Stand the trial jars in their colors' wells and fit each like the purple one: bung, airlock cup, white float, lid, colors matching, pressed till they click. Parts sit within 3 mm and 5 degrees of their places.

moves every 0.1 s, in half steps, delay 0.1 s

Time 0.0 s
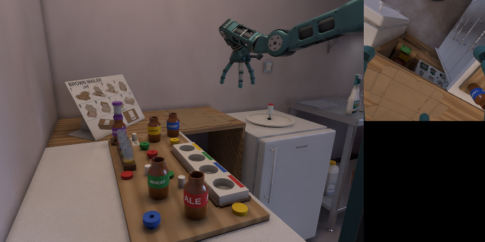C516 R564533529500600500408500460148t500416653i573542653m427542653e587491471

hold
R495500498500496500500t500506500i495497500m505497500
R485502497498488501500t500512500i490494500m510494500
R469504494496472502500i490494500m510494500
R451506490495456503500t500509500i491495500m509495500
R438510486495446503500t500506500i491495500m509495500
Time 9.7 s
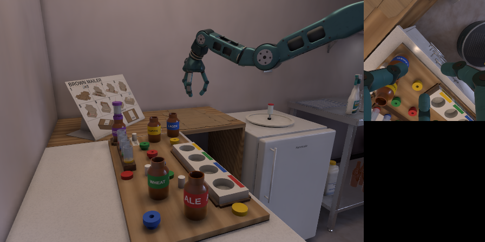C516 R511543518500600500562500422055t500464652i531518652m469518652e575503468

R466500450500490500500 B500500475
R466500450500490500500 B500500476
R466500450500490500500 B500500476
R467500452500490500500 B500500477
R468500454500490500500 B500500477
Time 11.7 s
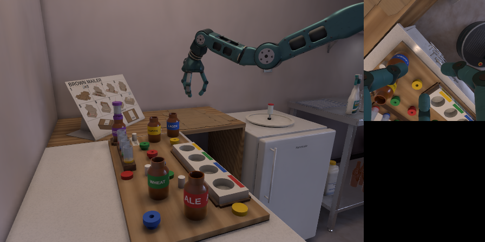C516 R510543516500600500563500422055t500464652i531518652m469518652e576501469

R478500468498494501500 B500500485
R479498470500494500500 B500500486
R478500468500494500500 B500500487
R481500469500494500500 B500500487
R480500472500494500500 B500500488
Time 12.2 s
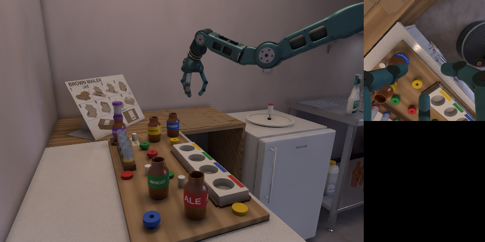C516 R510543515500600500563500423055t500464652i531518652m469518652e576501469

R482500475500494500500 B500500488
R485500476500496500500 B500500489
R486500478500496500500 B500500490
R485500476500496500500 B500500491
R486500478500496500500 B500500491
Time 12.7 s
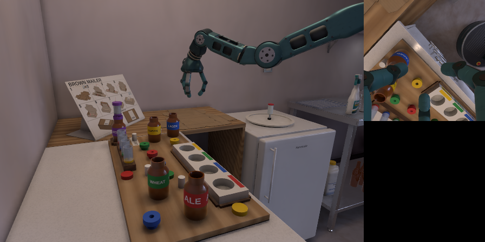C516 R509543515500600500564500423055t500464652i531518652m469518652e576500469

R487500480500496500500 B500500492
R489500483500496500500 B500500493
R489500483500496500500 B500500493
R490500485 B500500494
R491500487500498500500 B500500495
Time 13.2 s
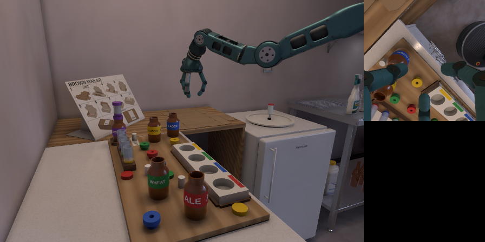C516 R509543514500600500564500423055t500464652i531518652m469518652e576500469

R492500489500498500500 B500500496
R493500488500498500500 B500500496
R495500491500498500500 B500500497
R496500493 B500500498
R496500493500498500500
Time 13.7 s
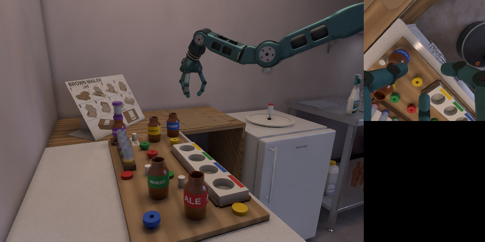C516 R508543513500600500564500423055t500464652i531518652m469518652e576500468

R493498490
R491500482498496501500
R492500481 B501500500
R497500486500498500500 B503500500
R502500492 B504500500
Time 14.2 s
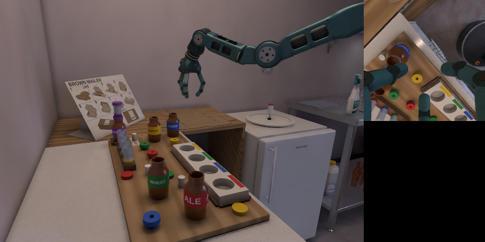C516 R506543510500600500566500425055t500464652i531518652m469518652e575500467

R506502494 B505500500
R508502493 B506500500
R509500488 B508500500
R510500485 B509500500
R511500483 B509500500
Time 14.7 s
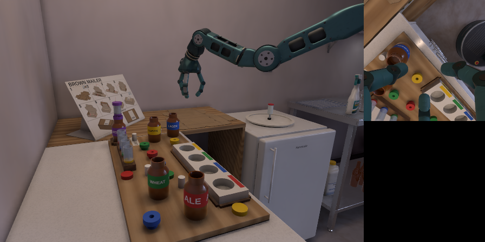C516 R506543510500600500566500425055t500464652i531518652m469518652e574505468

R511500483 B510500500
R515500481 B511500500
R514498479 B512500500
R515500478 B513500500
R515500478 B514500500
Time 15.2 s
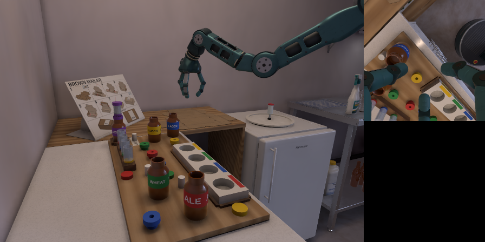C516 R507543510500600500566500425055t500464652i531518652m469518652e573510470

R519502476 B515500500
R518500474 B515500500
R519500472 B516500500
R519500472 B516500500
R519500472 B517500500
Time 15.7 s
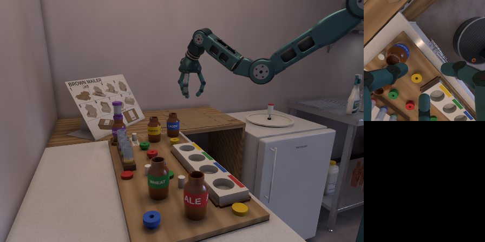C516 R507543510500600500566500425055t500464652i531518652m469518652e572516473

R519500472 B517500500
R521500471 B518500501
R521502471 B518500501
R522500470 B518500500
R522500470 B518500500
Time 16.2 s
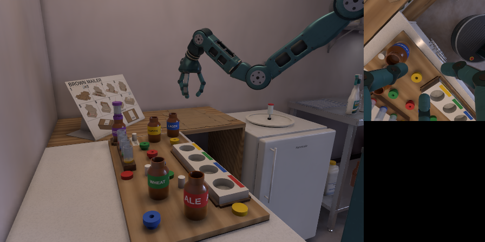C516 R507543509500600500566500425055t500464652i531518652m469518652e570521476

R522500470 B518500500
R522500470 B518500500
R521500471 B517500500
R520500469 B517500500
R518500470 B517500500
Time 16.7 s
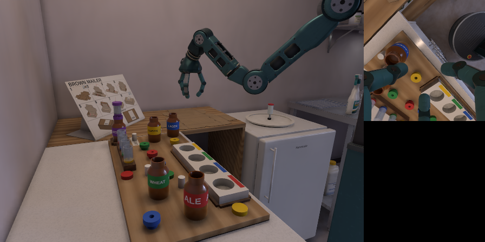C516 R507543509500600500566500425055t500464652i531518652m469518652e568526479

R519500472 B517500500
R520500473 B516500500
R520500473 B516500500
R518500474 B515500500
R516500475 B515500500
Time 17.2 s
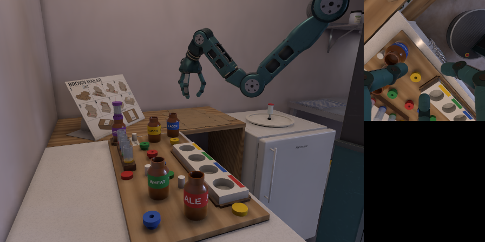C516 R507543509500600500566500425055t500464652i531518652m469518652e566529482

R517500477 B514500500
R515500478 B513500500
R515500481 B512500500
R515500481 B511500500
R513500482 B510500500
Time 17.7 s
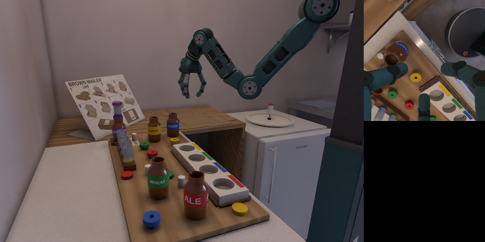C516 R507543509500600500566500425055t500464652i531518652m469518652e565532485

R510498485 B509500500
R509500486 B508500500
R509500486 B507500500
R508500489 B506500500
R507500492 B505500500
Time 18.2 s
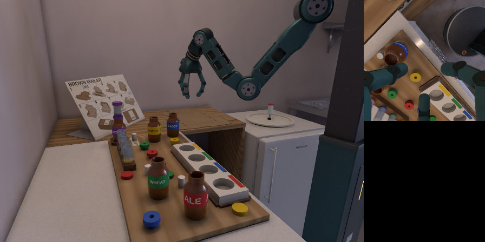C516 R507543509500600500566500425055t500464652i531518652m469518652e564533486

R504500495 B503500500
R503500496 B502500500
R502498499
R495498512 B501500501
R494500519500502500500 B500500503
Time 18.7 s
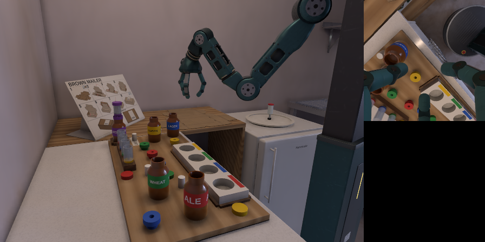C516 R507543509500600500566500425055t500464652i531518652m469518652e563533487

R497500515 B500500506
R502500508 B500500510
R504500507500502500500 B500500513
R507500512500504500500 B500500515
R508500519500504500500 B500500517
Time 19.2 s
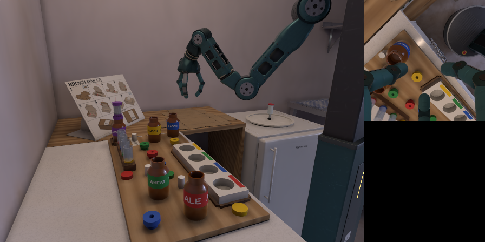C516 R505543508500600500567500426055t500464652i531518652m469518652e562532487

R510500522500506500500 B500500519
R510500527500506500500 B500500521
R512500530500508500500 B500500522
R514500531500508500500 B500500523
R515500533500508500500 B500500524
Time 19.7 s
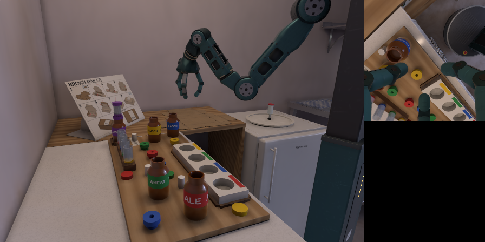C516 R505543507500600500568500427055t500464652i531518652m469518652e561533485

R515500535500508500500 B500500524
R515500537500510500500 B500500524
R516500539502510499500 B500500523
R516500539502510499500 B500500522
R515500537500508500500 B500500521
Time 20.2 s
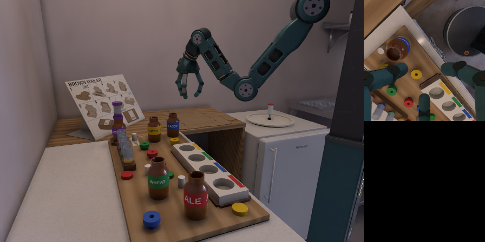C516 R505543507500600500568500427055t500464652i531518652m469518652e561533484

R515500535500508500500 B500500519
R514500534500508500500 B500500517
R512498530500508500500 B500500514
R511498528500508500500 B500500512
R511500524 B500500509
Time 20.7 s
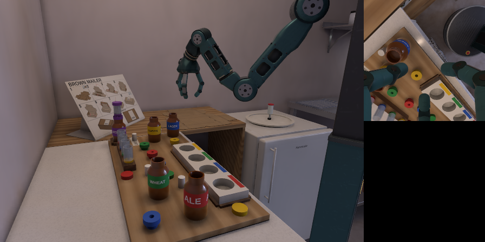C516 R505543508500600500567500426055t500464652i531518652m469518652e561533485

R509500520500504500500 B500500506
R506500515500504500500
R505500513
R505500509500502500500
R503500505
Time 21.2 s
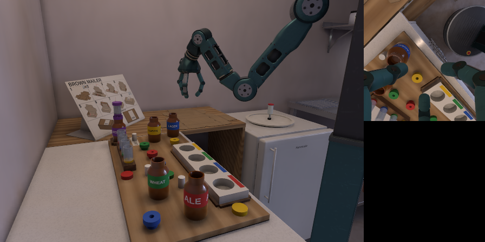C516 R506543511500600499566500425055t500464652i531518652m469518652e561534486

R502500504500502500500
hold
hold
R489502501
R475508504500498500500
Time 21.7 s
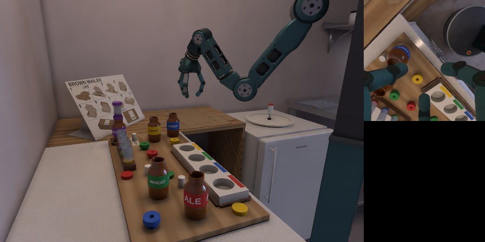C516 R506543511500600499565500424055t500464652i531518652m469518652e561533486

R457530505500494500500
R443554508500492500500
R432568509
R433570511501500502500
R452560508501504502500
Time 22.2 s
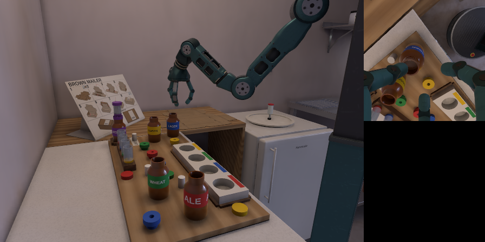C516 R492556514501600499568499427055t500464652i531518652m469518652e558532487

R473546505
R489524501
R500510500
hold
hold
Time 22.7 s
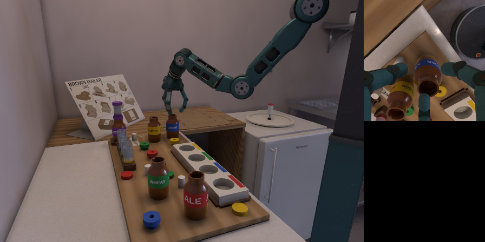C516 R488562514500600500567500426055t500464652i531518652m469518652e558532486

hold
R499492494500502500500
R500486487501504502500
R499486473501500502500
R498494462
R498504467
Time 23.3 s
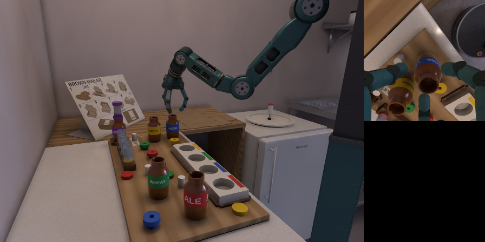C516 R488560509499600500567501425055t500464652i531518652m469518652e558532484

R498512480
R500512491
hold
hold
hold
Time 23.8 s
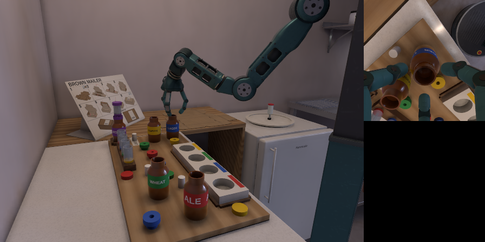C516 R488562507500600500567500425055t500464652i531518652m469518652e559532483

R502514499t500504500i496498500m504498500
R502530499
R502532499t500504500i496498500m504498500
R501522502t500504500i496498500m504498500
Rt500504500i496498500m504498500
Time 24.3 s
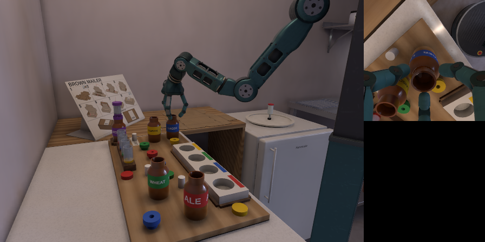C516 R488567506500600500567500425046t500469652i527516652m473516652e561534482

R500504500t500504500i496498500m504498500
Rt500504500i496498500m504498500
Rt500504500i496498500m500500499
Rt500504500i496498500m499500500
Rt500504500i496498500
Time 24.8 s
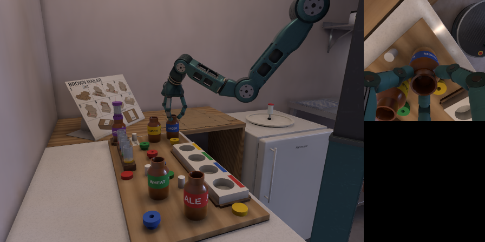C516 R488568506499600500567500425036t500474652i522513652m476514652e561534482

Rt500499500i496498500
R500498500t500502499i497498499m503498499
R501484497t500508497i490494495m511494496
R504468491t500514494i484491491m517490492
R512454468500504500500t500512495i487492493m514492494
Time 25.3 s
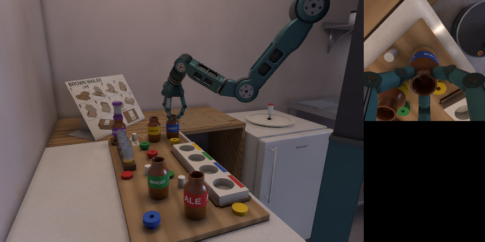C516 R488566506500600500567500425033t500476652i519511652m476514652e560534482

R525448441500506500500t500510496i488493494m512493495
R535452417t500511495i487492493m514492494
R541464403500502500500t500513495i485491492m516490493
R543480395499496498500t500515494i483490491m518489492
R540492392499490498500
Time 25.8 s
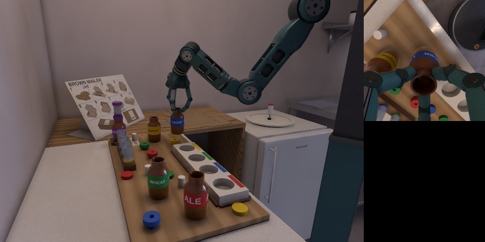C516 R496555488499600500565501424031t500477652i519511652m477513652e563536473

R539502391499484498500m517489492
R537506391500482500500
R537506391500482500500
R537504391499484498500
R537502391499486498500
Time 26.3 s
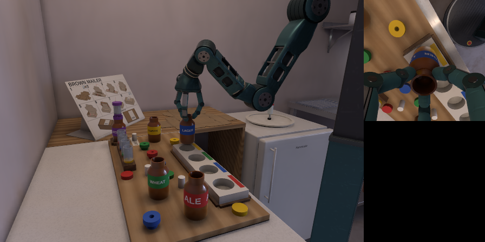C516 R506556460499600501575501434031t500477652i519511652m477513652e570539462

R537502391499490498500
R535500392498492501500
R535498392498494501500
R535500397499494498500
R533504405499496498500
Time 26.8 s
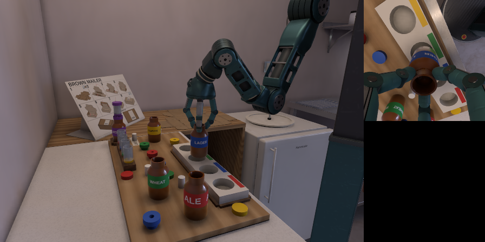C516 R515557431499600501580501440031t500477652i519511652m477513652e574537450

R523508429
R515512456
R507510480i484489491m517489492
Ri484489491m517489492
Ri484489491m517489492
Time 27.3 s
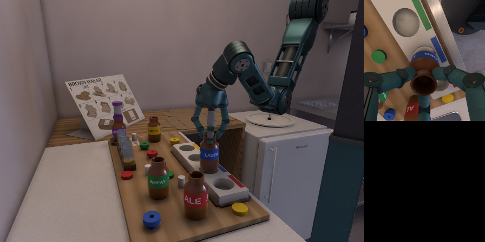C516 R520559418499600500581501441031t500477652i519511652m477513652e576536445

Ri484489491m517489492
R500498500500498500500i484489491m517489492
Ri484489491m517489492
R499500498i484489491m517488492
R500504500i484489491m517488492
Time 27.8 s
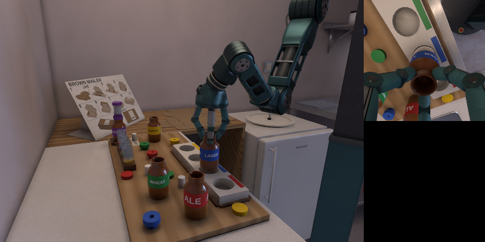C516 R520559418499600500581501442031t500477652i519511652m477513652e575536445

R501506502498500501500i484489491m517488491
R502508504i484489491m517488491
R501510502498500501500i484489491m517488491
R501510502i484489491m517488491
R501510502498500501500i484489491m517488491
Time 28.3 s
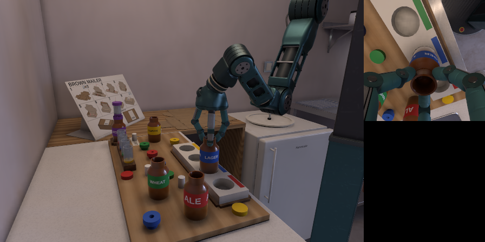C516 R520562418499600499581500442031t500477652i519511652m477513652e577537446

R501508502i484489491m517488491
R500508500i484488491m517488491
R500510500i484488491m517488491
R500510500i484488491m516488491
R503510501i484488491m516488491
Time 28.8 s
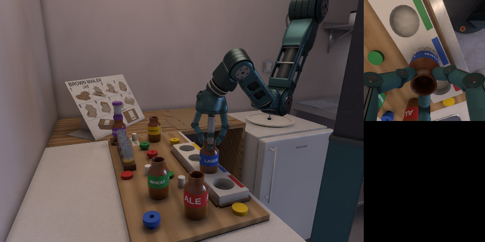C516 R520564418499600499581500442031t500477652i519511652m477513652e578538447

R503510501i484488491m516488491
R500510500i484488491m516488492
R500508500i484488491m516488492
R500504500i484488491m516488492
Ri484488491m516488492
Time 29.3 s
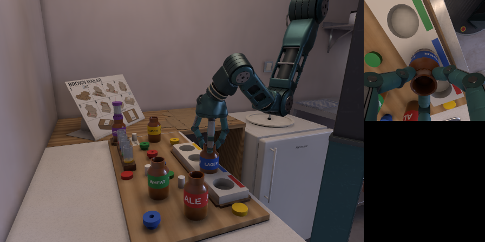C516 R520567418498600498581500442031t500477652i519511652m477513652e579539448

Ri485488491m516488491
Ri485488491m516488491
R500504500t500511495i488491494m512491494
R500506500t500504499i496497499m504497499
Rt500499500i501500500m500500501
Rt500499500i501501500m499501500
Rt500498500i502501500m499501500
